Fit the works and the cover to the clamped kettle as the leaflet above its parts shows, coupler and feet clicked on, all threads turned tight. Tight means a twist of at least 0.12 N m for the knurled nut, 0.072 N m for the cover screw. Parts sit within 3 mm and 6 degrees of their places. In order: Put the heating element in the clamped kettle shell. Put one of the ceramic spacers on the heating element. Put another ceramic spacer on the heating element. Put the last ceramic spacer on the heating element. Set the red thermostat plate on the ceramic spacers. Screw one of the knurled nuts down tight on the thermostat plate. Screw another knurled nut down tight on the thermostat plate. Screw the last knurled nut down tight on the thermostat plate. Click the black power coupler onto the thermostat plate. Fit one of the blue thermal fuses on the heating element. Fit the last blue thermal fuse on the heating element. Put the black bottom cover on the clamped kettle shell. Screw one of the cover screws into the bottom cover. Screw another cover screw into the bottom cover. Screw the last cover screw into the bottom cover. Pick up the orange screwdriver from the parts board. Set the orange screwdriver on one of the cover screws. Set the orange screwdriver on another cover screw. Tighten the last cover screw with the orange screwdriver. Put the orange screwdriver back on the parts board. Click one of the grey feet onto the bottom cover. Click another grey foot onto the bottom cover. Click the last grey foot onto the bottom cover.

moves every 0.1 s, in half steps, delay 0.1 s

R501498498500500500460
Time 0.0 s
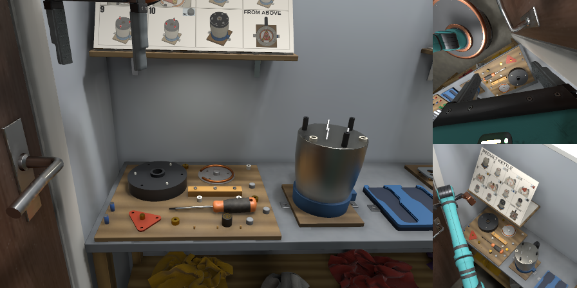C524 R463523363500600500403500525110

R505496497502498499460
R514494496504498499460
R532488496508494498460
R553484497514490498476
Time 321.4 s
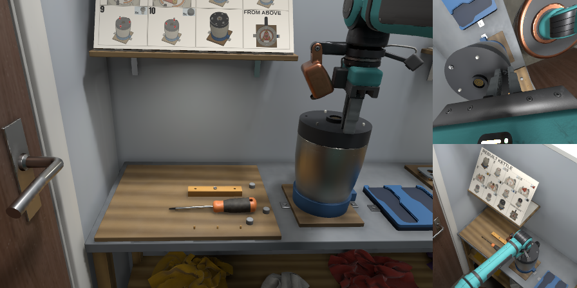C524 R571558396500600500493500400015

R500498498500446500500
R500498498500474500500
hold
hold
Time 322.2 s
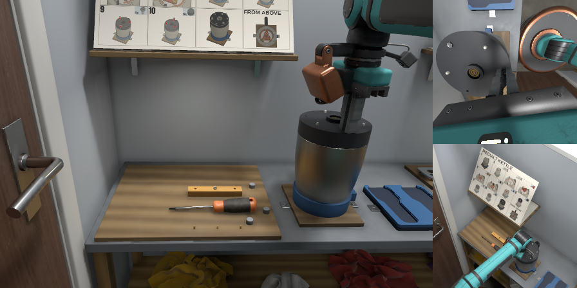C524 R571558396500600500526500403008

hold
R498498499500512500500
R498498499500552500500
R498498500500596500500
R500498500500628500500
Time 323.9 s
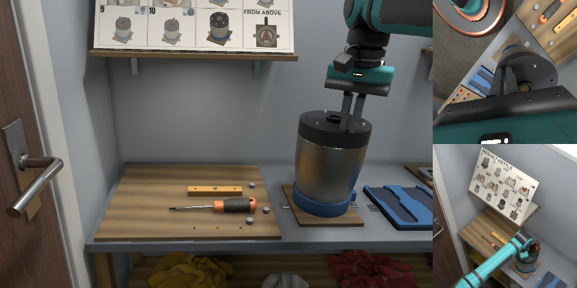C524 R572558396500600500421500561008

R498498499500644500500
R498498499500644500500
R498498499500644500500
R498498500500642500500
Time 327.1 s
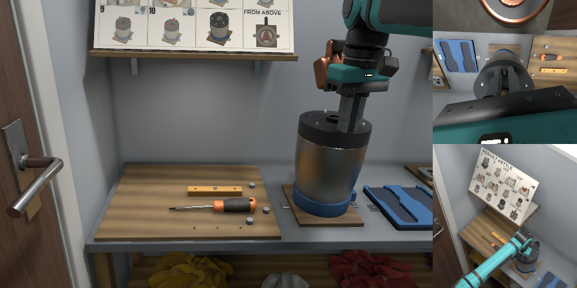C524 R571558397500600500408500461015

R499498497500360500500
R500498497500360500500
R499498498500364500500
R499498498500382500500
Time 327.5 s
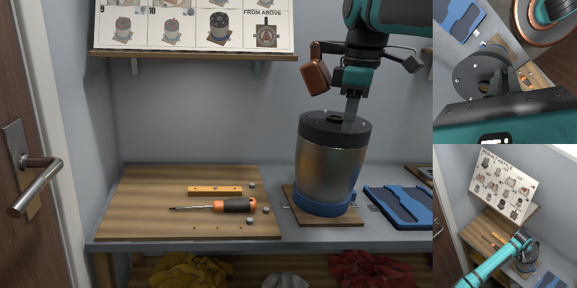C524 R571558396500600500465500406015

R500498498500410500500
R500498498500446500500
hold
hold
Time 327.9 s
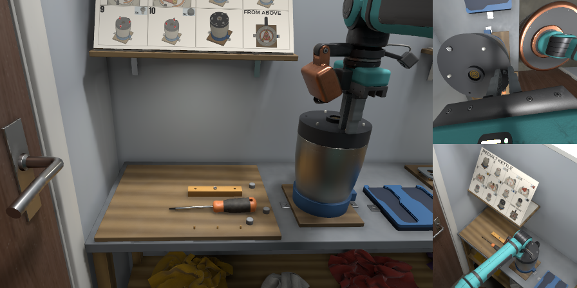C524 R571558396500600500522500402015

hold
R499498498500500500485
hold
hold
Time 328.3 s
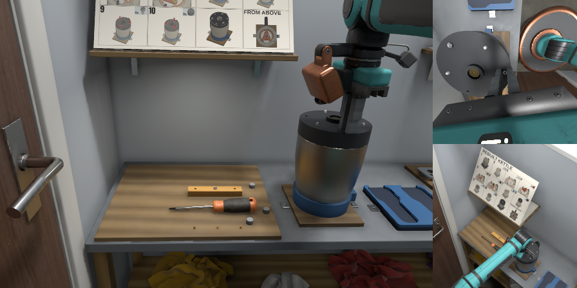C524 R571558396500600500525500403008

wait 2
R498498499500528500500
R498498499500574500500
R498498500500614500500
R498498500500636500500
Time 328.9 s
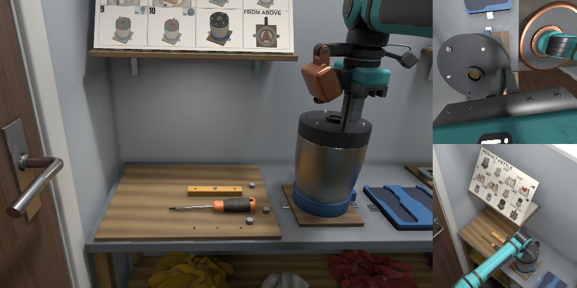C524 R571558396500600500512500401008

R500498498500642500500
R499498498502644499500
R499498498503646501500
R499498498503644500500
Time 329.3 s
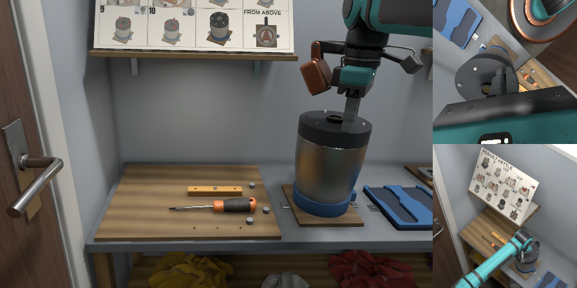C524 R571558396500600499438500422008

R498498499501644498500
R498498499500644500500
R499498498500644500500
R498498498500644500500
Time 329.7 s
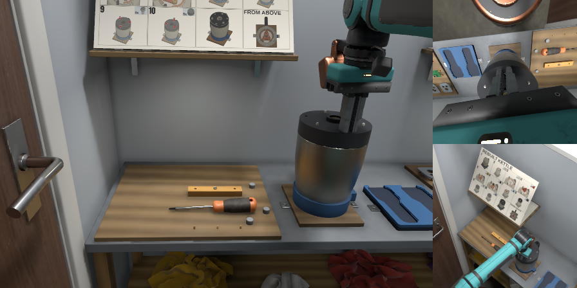C524 R571558396500600500400500494008

R498498498500644500500
R497498499500644500500
R499498498500644500500
R499498499500642500500
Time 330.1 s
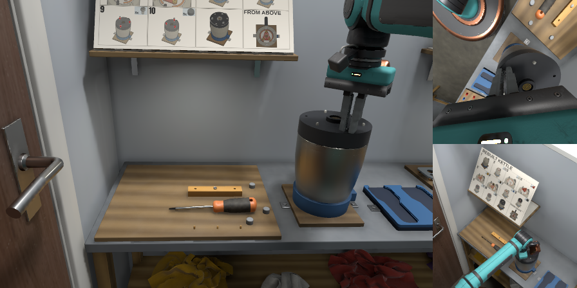C524 R572558396500600500428500570008

R498498499500642500500
R498498499500644500500
R498498500500644500500
R498498498500644500500
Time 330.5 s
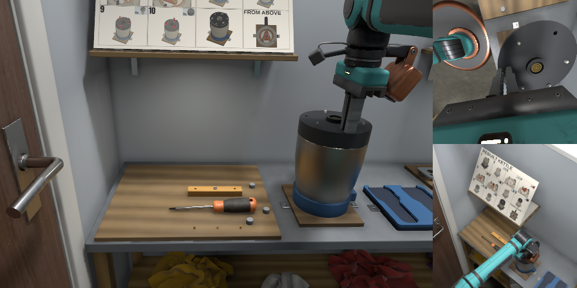C524 R572558396500600500502500600008

R498498499500644500500
R497498499500644500500
R497498500500622500500
R498498499500590500510
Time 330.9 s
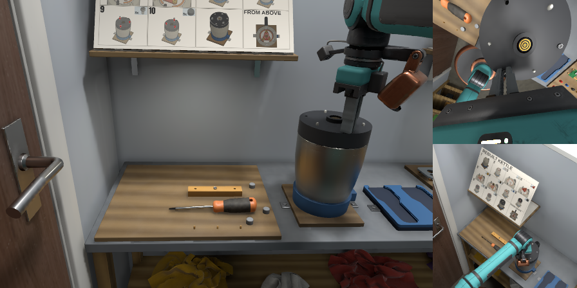C524 R572558396500600500575500566008

R498498499500552500507
R498498499
R498498499500480500500
R499498497500430500500
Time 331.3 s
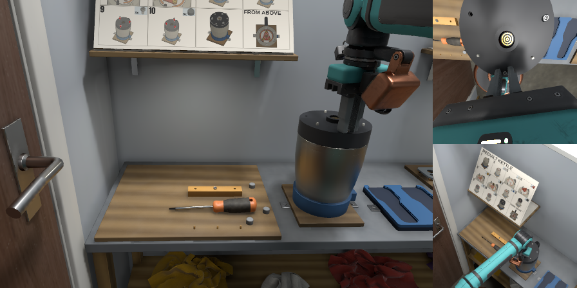C524 R571558396500600500595500530015

R501498498500388500500
R501498498500366500500
R500498497500360500500
R499498499500360500500
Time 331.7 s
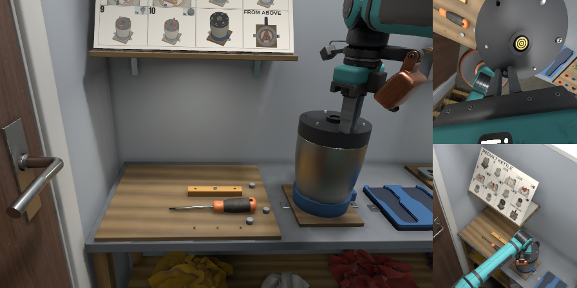C524 R571558397500600500569500572015

R499498498500360500500
R499498498502360499500
R500500498502360500500
R500498496502360500500
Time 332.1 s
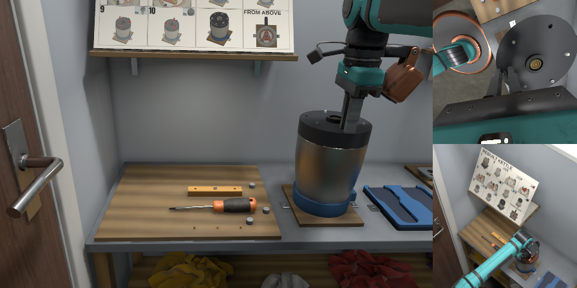C524 R571558397500600499495501600015

R500498498500360500500
R499498497500358500500
R500498497500358500500
R500498497500360500500
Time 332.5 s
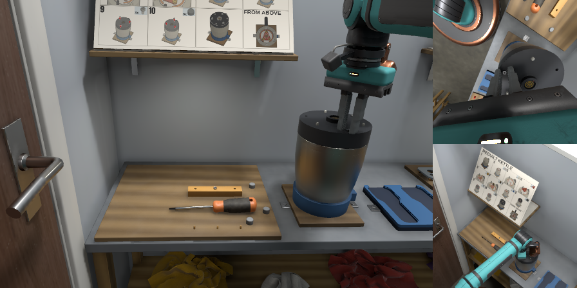C524 R571558397500600500424500565015

R499498498500360500500
R499498498500360500500
R500498498500360500500
R500498498500360500500
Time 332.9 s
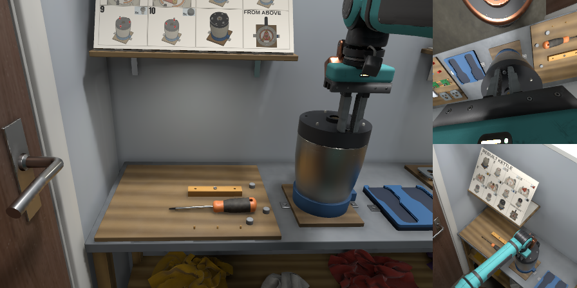C524 R571558397500600500401500490015

R501498498500360500500
R499498497500360500500
R500498497499360502500
R499498498498360501500
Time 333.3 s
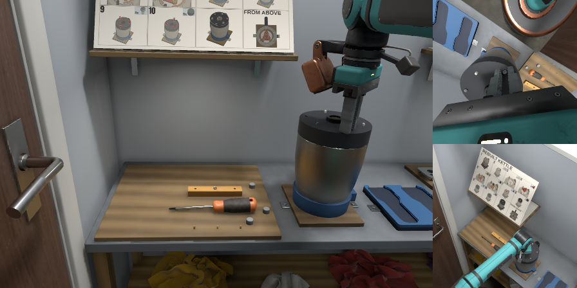C524 R571558397500600500439500421015

R499498498500374500500
R499498498500394500500
R500498498500428500500
hold
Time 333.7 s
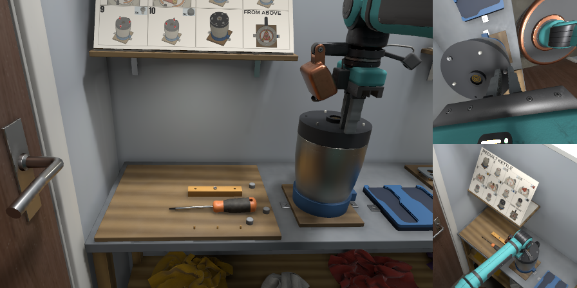C524 R571558396500600500508500400015

R500500498500486500500
hold
R499498498
hold
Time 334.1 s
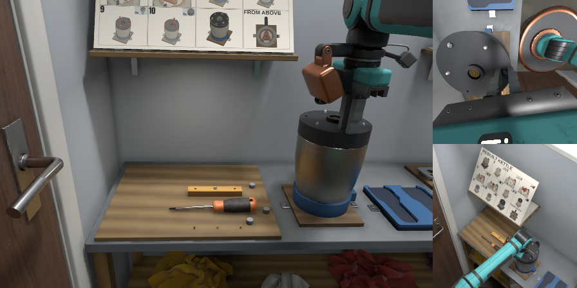C524 R571558397500600500525500403015

R499498498500500500485
hold
hold
hold
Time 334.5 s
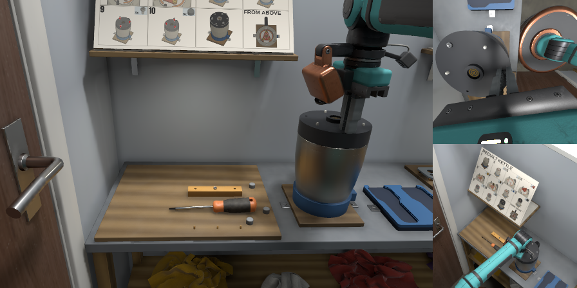C524 R571558396500600500525500403008

R500498500500510500500
R500498500500550500500
R500498500500594500500
R500498500500628500500
R500498498500642500500
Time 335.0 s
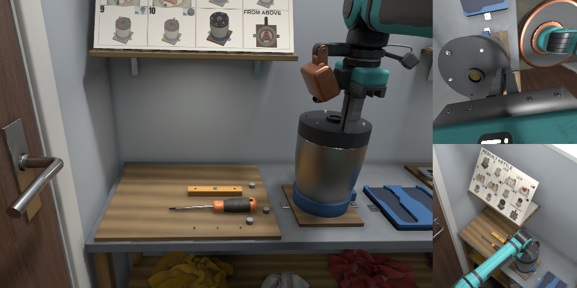C524 R571558396500600500504500400008

R500498498500644500500
R499498498500644500500
R499498498500644500500
R499498499500644500500
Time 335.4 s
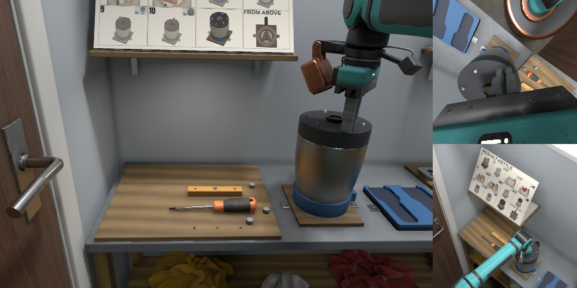C524 R571558397500600500430500429008

R499498497500644500500
R499498497500644500500
R498498498500644500500
R498498498500644500500
